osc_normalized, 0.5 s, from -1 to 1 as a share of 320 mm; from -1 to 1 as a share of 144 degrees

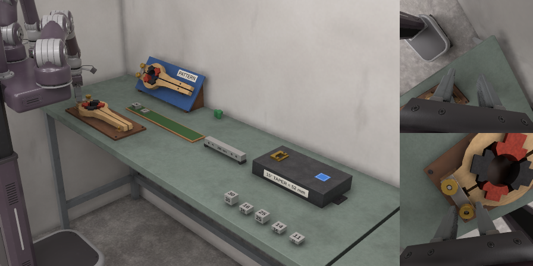R 359 217 72, 1 -1 -100, -37 -93 0, 37. L 259 383 189, 0 -1 -100, 70 71 -1, 44. Base. Camera -688 -1811 961, 60 66 -44, 74 -67 0

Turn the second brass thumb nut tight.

[0.000, 0.000, 0.001, -0.001, 0.001, 0.374, 0.22, 0.000, 0.000, 0.000, 0.000, 0.000, 0.000, 0.07, 0.000, 0.000, 0.000]
